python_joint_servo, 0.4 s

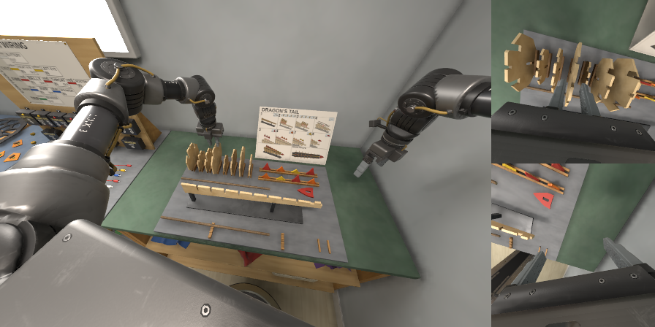R joints 110 18 -128 70 -66 29 -84, 640 -260 285, 0 0 -100, 71 -70 0, 110. L joints 100 34 -123 70 -61 10 -39, 652 385 201, 15 3 -99, 20 -98 0, 26. Torso joints 884. Base. Camera 125 27 729, 63 23 -74, 34 -94 0
right.servo_j([1.924, 0.321, -2.237, 1.217, -1.158, 0.499, -1.471])
right.gripper.move(0.110)
left.servo_j([1.746, 0.595, -2.147, 1.229, -1.057, 0.172, -0.689])
left.gripper.move(0.026)
torso.move(0.884)
base.move(0.000, 0.000, 0.000)

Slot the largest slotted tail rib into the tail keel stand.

right.servo_j([1.924, 0.322, -2.237, 1.219, -1.158, 0.498, -1.471])
left.servo_j([1.661, 0.584, -2.148, 1.191, -0.995, 0.137, -0.698])
